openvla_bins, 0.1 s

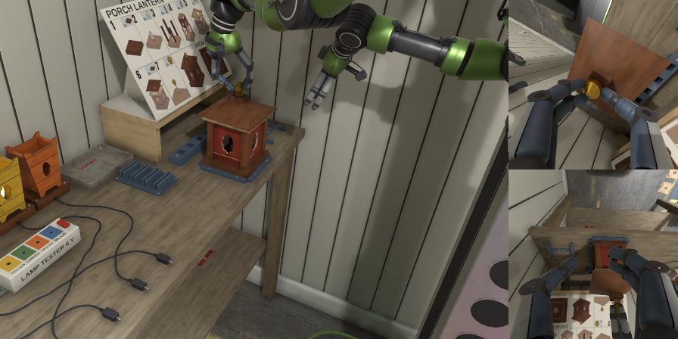R 158 -187 1129, -38 71 58, -30 50 -81, 46, tips 0 -32 146, 12 31 146, -12 31 147. L -41 -219 1120, 31 82 48, -94 20 27, 18, tips 0 18 144, 12 -20 147, -12 -14 145. Base. Camera 668, 6 -83 -55

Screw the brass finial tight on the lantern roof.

128 128 128 128 128 128 92 128 128 128 128 128 128 128 128 128 128 128 128 128 128 128 6 128 129 129 128 128 128 128 128 128 128 128 128
